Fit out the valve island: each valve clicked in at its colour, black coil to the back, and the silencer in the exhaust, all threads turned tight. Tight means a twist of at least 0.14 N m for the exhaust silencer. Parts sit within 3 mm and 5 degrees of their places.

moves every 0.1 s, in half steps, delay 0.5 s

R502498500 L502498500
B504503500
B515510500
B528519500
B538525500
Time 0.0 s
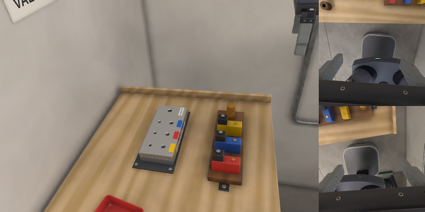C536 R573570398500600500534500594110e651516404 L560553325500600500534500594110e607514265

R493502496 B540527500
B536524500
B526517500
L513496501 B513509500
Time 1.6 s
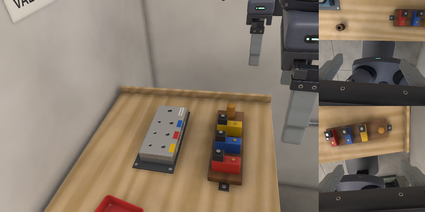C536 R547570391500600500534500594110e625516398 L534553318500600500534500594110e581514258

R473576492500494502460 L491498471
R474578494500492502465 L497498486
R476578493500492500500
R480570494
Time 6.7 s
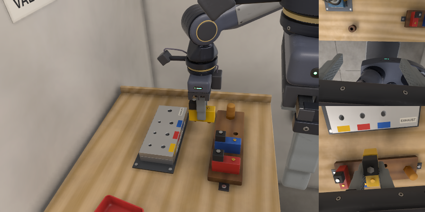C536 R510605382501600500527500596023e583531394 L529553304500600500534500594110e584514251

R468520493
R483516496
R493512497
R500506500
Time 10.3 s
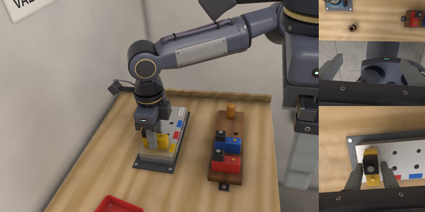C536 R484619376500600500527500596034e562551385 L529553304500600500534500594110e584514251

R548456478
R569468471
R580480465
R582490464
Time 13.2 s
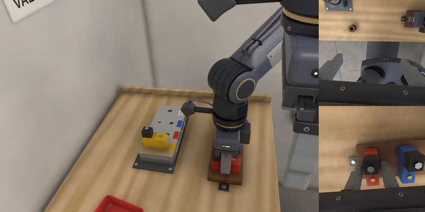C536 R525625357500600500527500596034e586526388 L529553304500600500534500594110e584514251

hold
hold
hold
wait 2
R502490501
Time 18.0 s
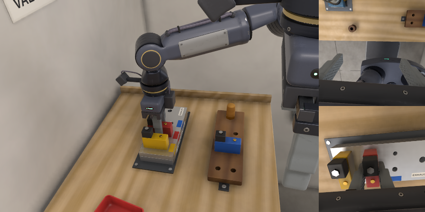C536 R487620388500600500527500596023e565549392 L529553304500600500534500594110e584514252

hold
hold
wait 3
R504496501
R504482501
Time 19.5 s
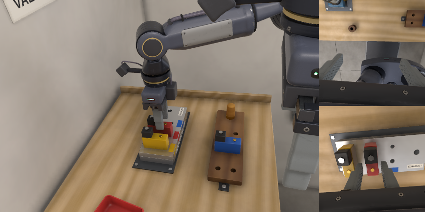C536 R491611386500600500527500596034e569543392 L529553304500600500534500594110e584514251

R583500470e559464505
R574502474
R563504479
R547508483
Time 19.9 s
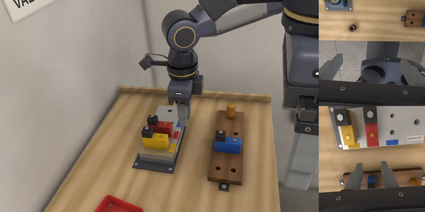C536 R509607380500600500527500596034e584530395 L529553304500600500534500594110e584514251

R534508488
R521508493
R509506496
R504502499
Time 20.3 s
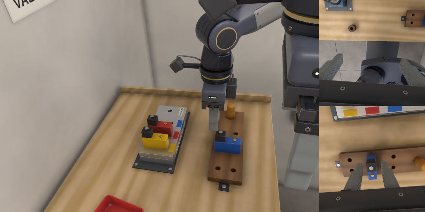C536 R523608375500600500527500596034e594525395 L529553304500600500534500594110e584515251

hold
hold
R504522499
R504546499
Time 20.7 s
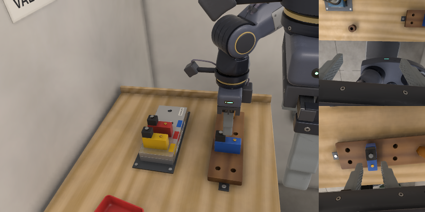C536 R529610373500600500527500596034e599522395 L529553304500600500534500594110e584515251

R504558499
R502556501
R502544501
R502526500
R502512500
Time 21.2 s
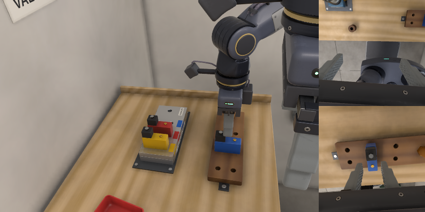C536 R530612373500600500527500596034e598522395 L529553304500600500534500594110e584515251

hold
hold
hold
R502498500500500500466
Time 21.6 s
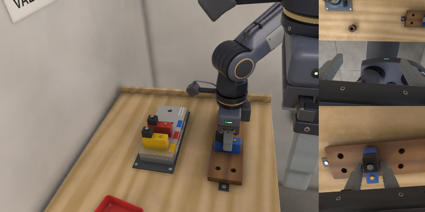C536 R530624373500600500527500596034e593525396 L529553304500600500534500594110e584515251

hold
hold
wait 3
R502488500
R500470500
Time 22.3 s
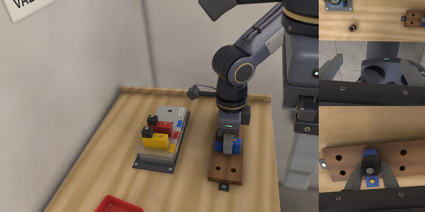C536 R530625373500600500527500596034e593525396 L529553304500600500534500594110e584515251

R495450503
R486432510
R468432522
R446444540
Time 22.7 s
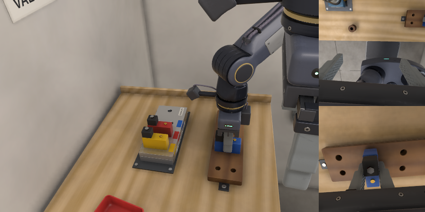C536 R530625373500600500527500596023e593525396 L529553304500600500534500594110e584515251

R428462552
R421480556
R419492556
R419500556
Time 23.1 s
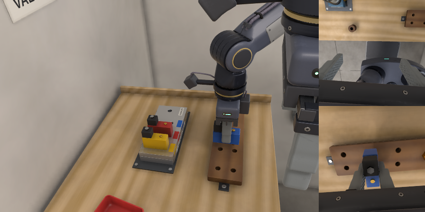C536 R527613374500600500527500596023e596524396 L529553304500600500534500594110e584515251

R426508552
R437514546
R451518534
R468522522
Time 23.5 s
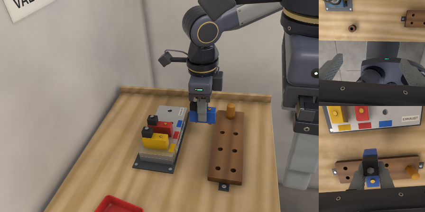C536 R511606386501600499527500596023e584531397 L529553304500600500534500594110e584515251

R484520512
R495512505
R500506502
R502502500
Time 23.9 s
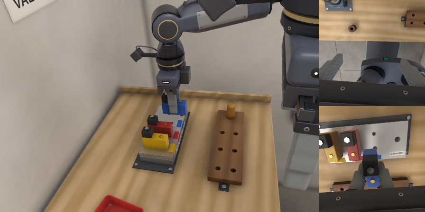C536 R495609397501600499527500596023e572543397 L529553304500600500534500594110e584515251

hold
hold
hold
R498508499
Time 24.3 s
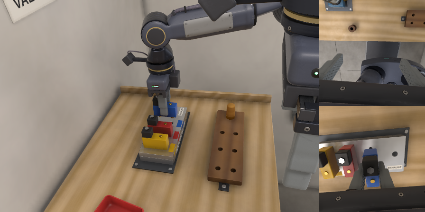C536 R492613399500600500527500596023e570545397 L529553304500600500534500594110e584515251

R494520499
R496522501
R500516502
R504518499
R502522500
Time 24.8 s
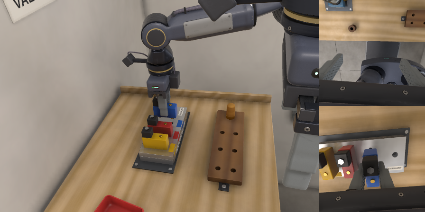C536 R491613399500600500527500596023e569546397 L529553304500600500534500594110e584515251

R502530500
R502532500
R502532500
hold
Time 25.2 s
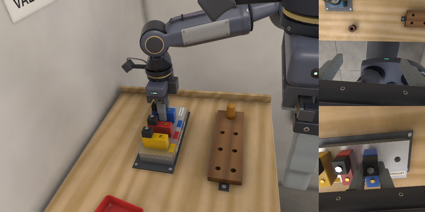C536 R490618399500600500527500596023e568548397 L529553304500600500534500594110e584515251

hold
R502514500
R502504500
R502500500
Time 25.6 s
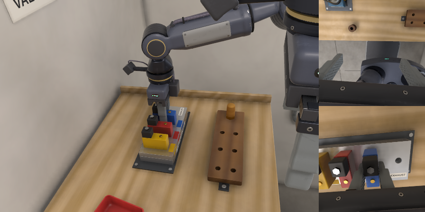C536 R490620399500600500527500596023e568548398 L530553304500600500534500594110e584514252

R502494500
hold
hold
R502494500500500500511
hold
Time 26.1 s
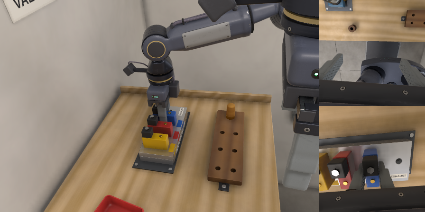C536 R490620399500600500527500596023e568548398 L529553304500600500534500594110e584515252

hold
hold
R504490499
R504474499
R506456501
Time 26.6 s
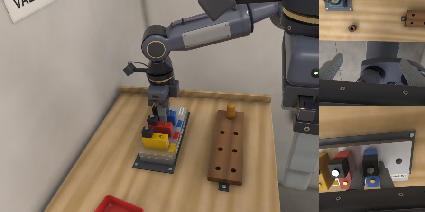C536 R490620399500600500527500596023e568548398 L529553304500600500534500594110e584515251

R510440500e508488500
R530440503e527472508
R560454508e552452519
R580468510
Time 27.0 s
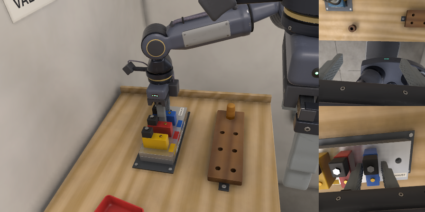C536 R490619399500600500527500596034e568547397 L529553304500600500534500594110e584515251

R587482510
R591490511
R593496511
R593502511
